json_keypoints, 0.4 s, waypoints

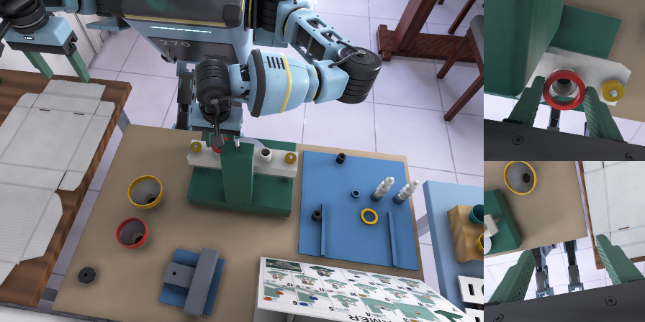R 458 -163 405, 0 1 -100, -1 -100 -1, 73. L 461 153 214, 0 0 -100, 0 -100 0, 47. Base. Camera 887 277 871, -50 -8 -86, -14 99 -1
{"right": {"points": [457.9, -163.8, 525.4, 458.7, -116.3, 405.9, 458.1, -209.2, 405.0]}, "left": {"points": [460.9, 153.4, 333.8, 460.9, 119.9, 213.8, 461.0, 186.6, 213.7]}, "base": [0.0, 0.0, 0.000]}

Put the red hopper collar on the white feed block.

{"right": {"points": [458.3, -162.8, 526.3, 458.9, -115.7, 406.6, 458.3, -208.6, 406.1]}, "left": {"points": [460.9, 153.4, 323.8, 460.9, 124.9, 203.8, 461.0, 181.6, 203.7]}, "base": [0.1, -0.1, 0.000]}
